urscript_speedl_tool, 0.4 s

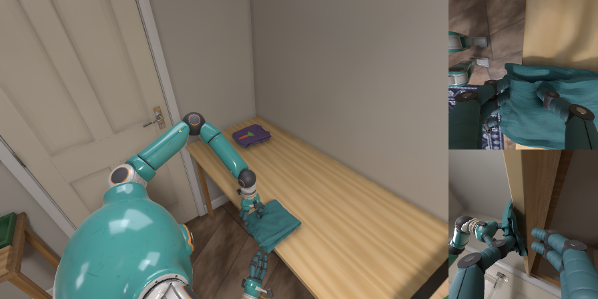R 36 936 518, 38 -36 85, 35 91 23, 25, tips 0 -22 145, 12 21 146, -12 20 146. L 21 869 652, 5 100 -5, 84 -1 54, 40, tips 0 29 145, 12 -28 147, -12 -28 147. Base. Camera 1654, -7 59 80, 99 12 0

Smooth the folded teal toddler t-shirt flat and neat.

speedl(in_tool([-0.003, 0.005, 0.043, 0.00, 0.00, 0.00]), a=5) # right
rq_move(202) # right
set_thumb([0.000, 0.000, 0.000]) # right
set_index([0.000, 0.000, 0.000]) # right
set_middle([0.000, 0.000, 0.000]) # right
speedl(in_tool([0.000, 0.000, 0.000, 0.00, 0.00, 0.00]), a=5) # left
rq_move(176) # left
set_thumb([0.000, 0.000, 0.000]) # left
set_index([0.000, 0.000, 0.000]) # left
set_middle([0.000, 0.000, 0.000]) # left
set_base([0.000, 0.000, 0.000])
